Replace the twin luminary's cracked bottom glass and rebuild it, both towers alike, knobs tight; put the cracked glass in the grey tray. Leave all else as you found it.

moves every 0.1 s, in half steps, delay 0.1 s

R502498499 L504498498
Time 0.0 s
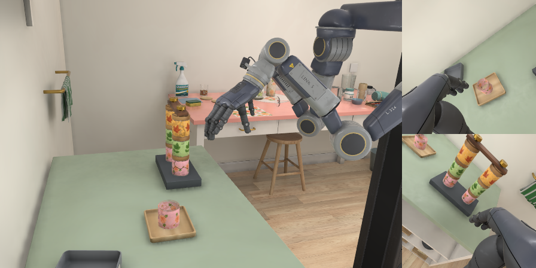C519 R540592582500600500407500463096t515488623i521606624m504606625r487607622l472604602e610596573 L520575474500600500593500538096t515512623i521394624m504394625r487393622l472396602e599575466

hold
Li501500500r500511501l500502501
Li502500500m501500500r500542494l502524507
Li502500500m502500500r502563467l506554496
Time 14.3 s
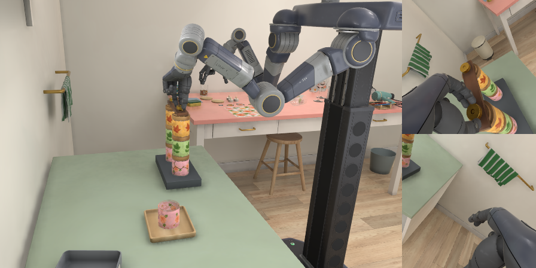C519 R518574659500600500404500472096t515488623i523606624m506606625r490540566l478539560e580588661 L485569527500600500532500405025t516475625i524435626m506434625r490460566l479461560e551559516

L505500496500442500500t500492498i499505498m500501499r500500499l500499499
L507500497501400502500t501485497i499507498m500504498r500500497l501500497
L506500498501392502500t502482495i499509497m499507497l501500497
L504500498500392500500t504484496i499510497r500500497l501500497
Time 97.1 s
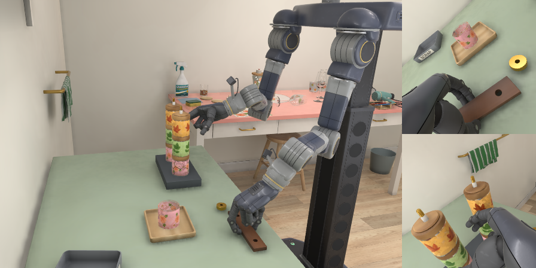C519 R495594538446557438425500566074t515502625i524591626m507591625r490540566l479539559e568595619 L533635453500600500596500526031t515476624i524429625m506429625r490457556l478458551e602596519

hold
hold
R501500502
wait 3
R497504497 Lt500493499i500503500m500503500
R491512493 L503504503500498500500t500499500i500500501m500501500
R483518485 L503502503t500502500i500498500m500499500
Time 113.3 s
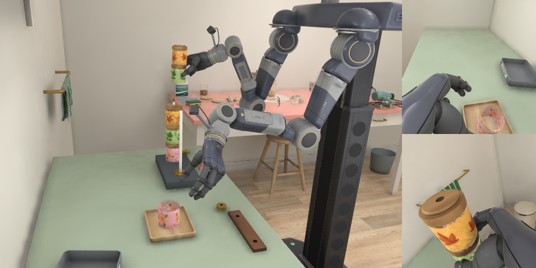C519 R480556598432558455445501583051t515513625i524578625m506579625r490543556l478542551e560593627 L494610462441577476464500593082t515502624i524405625m506405625r490460566l478461560e586592525

hold
hold
L496506502
L489516500
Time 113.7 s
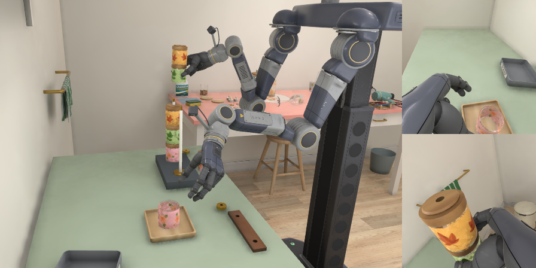C519 R480556598432558455445501583051t515513625i524578625m506579625r490543556l478542551e560593627 L493610462441577476464501593082t515502624i524405625m506405625r490460566l478461560e586592525

L480526498
L474534496
L473536492
L474536489t500496500i500504500m500505500
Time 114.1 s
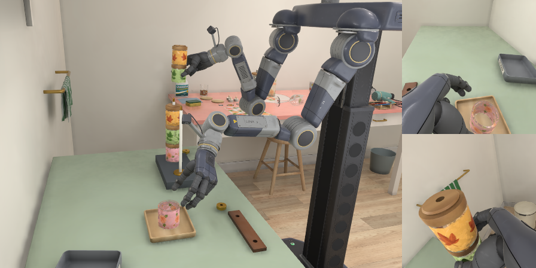C519 R480556598432558455445501583051t515513625i524578625m506579625r490543556l478542551e560593627 L488617461441577476464501593082t515502624i524405625m506405625r490460566l478461560e583590524

L476532490t500495500i500505500
L480526493i500505500m500505500
L487518495i499500500m500501500
L491510495t500495500i500502500m500503500l501500499
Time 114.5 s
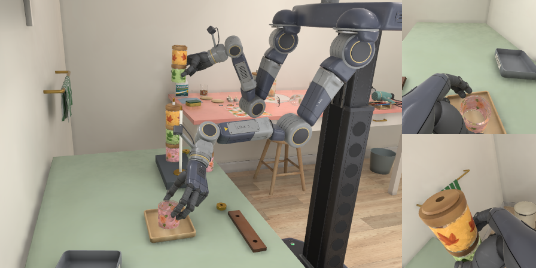C519 R480556598432558455445501583051t515513625i524578625m506579625r490543556l478542551e560593627 L483624459441577476464501593072t515497625i524410625m506410625r490460566l478461560e578588522

L497504497t500498500i500502500m500501500l501500500
Lt500495500i500503500m500503500
Lt499500500i500501500m501500500
Lt500501500
Lt500497500i500504500m500504500
Lt500489500i500512500m500512500
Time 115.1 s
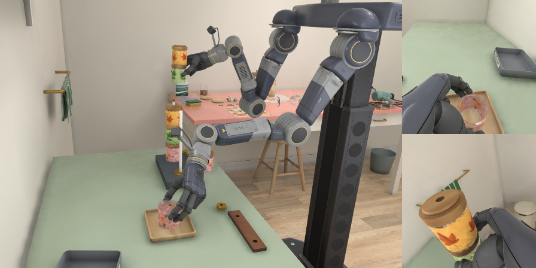C519 R480556598432558455445501583051t515513625i524578625m506579625r490543556l478542551e560593627 L482625458440577476464501593067t515494625i524412625m507412625r490460566l479461559e577587522

Lt500489500i500512500m500512500
Lt500489500i500512500m500511500
Lt500497500i499500500m500501500
L503500501t501489499i499501500m499503499r500499498l500500498
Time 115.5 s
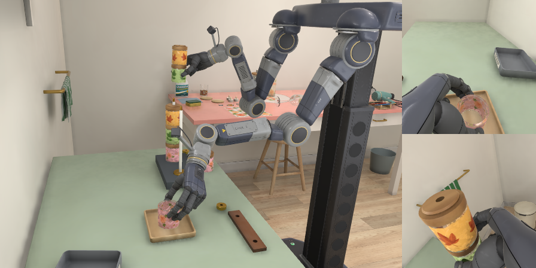C519 R480556598432558455445501583051t515513625i524578625m506579625r490543556l478542551e560593627 L482625458441577476464501593052t515489625i524421626m507421626r490460566l479461560e577587522

Lt501481497i499504499m499505498r500500497
Li500507499m500507498r500500497l500500497
L504498500t500482497i499510498m500511497r500500497
L502486499i499511499r500500497l501499498
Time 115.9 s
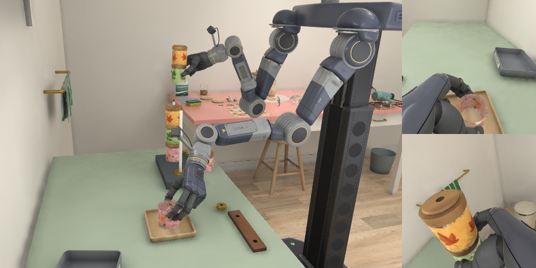C519 R480556598432558455445501583051t515513625i524578625m506579625r490543556l478542551e560593627 L482625458440577476464501593052t516486624i524419626m506419625r490460563l479461557e577587522

L502472499i499510499m500511498r500500497l501499498
L502450506501502502500r500500497l500499498
L504434514
L505426533500506500500r500499497l500500498
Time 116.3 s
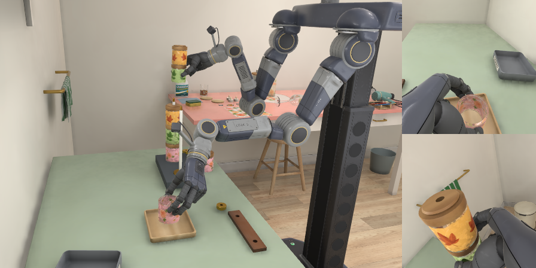C519 R480556598432558455445501583051t515513625i524578625m506579625r490543556l478542551e560593627 L482619459440577477464500593051t515487624i524421625m507420625r490460560l479460554e577587522

L505424554500512500500e506504524
L507424569500514500500t502481498l500499498
L508424575500516500500
Rt504535491i498485498m500482495 L506424578500516500500r499499499l500499499
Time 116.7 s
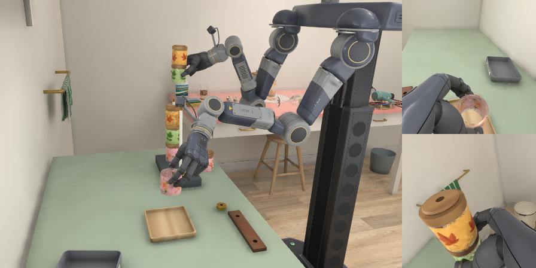C519 R480556598432558455445501583051t515513625i524578625m506579625r490543556l478542551e560593627 L483603470439577481471500596051t515487624i524421625m507420625r491459557l479459552e579588527

L506424578500516500500
L506424578500516500500
L506424578500516500500t501481497r500498499
L506422578500516500500
